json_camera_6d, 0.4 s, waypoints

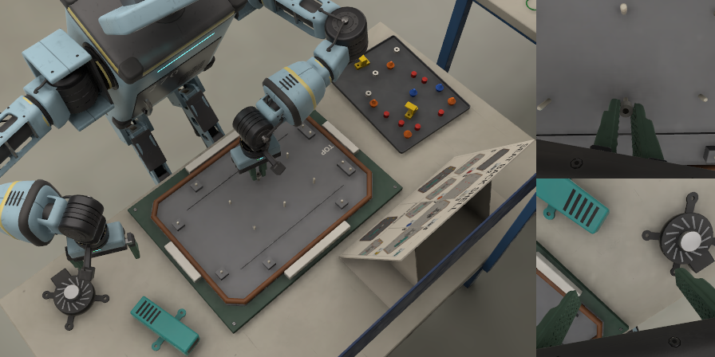R -349 177 1403, 4 49 87, -97 23 -9, 110. L -26 -14 1607, 4 49 87, -89 41 -19, 15. Base. Camera 1438, -3 -48 -87
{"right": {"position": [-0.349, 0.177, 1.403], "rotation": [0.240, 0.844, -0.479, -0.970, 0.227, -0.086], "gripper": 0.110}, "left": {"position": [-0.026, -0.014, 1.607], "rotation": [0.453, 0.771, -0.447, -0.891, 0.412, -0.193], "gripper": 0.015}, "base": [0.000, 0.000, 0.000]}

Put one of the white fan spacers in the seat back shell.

{"right": {"position": [-0.349, 0.177, 1.403], "rotation": [0.240, 0.845, -0.479, -0.970, 0.227, -0.086], "gripper": 0.110}, "left": {"position": [-0.025, -0.004, 1.624], "rotation": [0.454, 0.771, -0.447, -0.890, 0.412, -0.194], "gripper": 0.000}, "base": [0.000, 0.000, 0.000]}
